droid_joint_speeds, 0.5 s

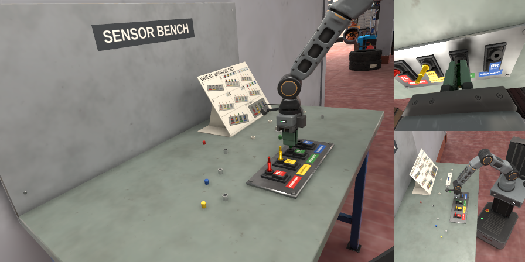R joints 46 45 100 0 35 18, 382 -340 61, 0 0 -100, -90 -43 0, 8. Torso joints 545. Base. Camera 962 292 435, -34 -87 -34, -90 41 -13

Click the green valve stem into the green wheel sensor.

[0.01, 0.05, -0.02, 0.00, -0.03, 0.01, 1.00, 0.000, 0.000, 0.000, 0.000]
